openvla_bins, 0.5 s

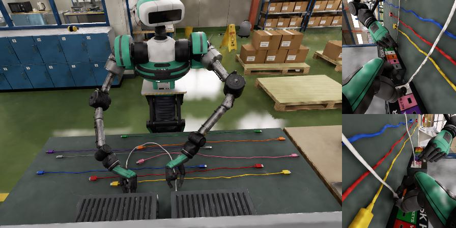R -186 360 834, 9 99 -14, 100 -9 4, 0, tips 15 37 124, 17 58 126, 7 44 68, -10 40 60, -21 39 54. L 18 310 815, 4 99 -16, 100 -4 -1, 11, tips 16 -28 124, 15 -65 125, 7 -43 74, -10 -40 66, -21 -39 60. Base. Camera 795, -3 -81 -59

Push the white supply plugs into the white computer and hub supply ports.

135 106 125 128 139 136 0 127 122 130 126 136 131 128 128 126 128 129 126 128 128 127 128 128 128 128 128 128 30 128 128 128 128 128 128 128 128 128 128 128 128 128 128 128 128 128 128
